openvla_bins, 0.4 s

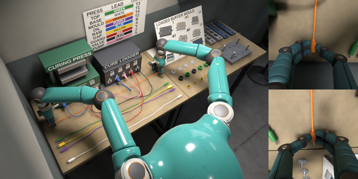R 154 -113 1391, -3 62 78, -56 -66 50, 7, tips 0 -12 144, 12 12 145, -12 13 145. L -437 177 1122, -5 64 76, 56 65 -51, 9, tips 0 13 146, 12 -13 147, -12 -13 147. Base. Camera 1025, 5 -62 -78

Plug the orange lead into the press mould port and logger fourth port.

125 111 103 129 119 117 0 128 128 128 128 128 128 128 128 128 137 107 108 127 137 141 0 128 120 123 128 131 125 128 133 125 128 128 128
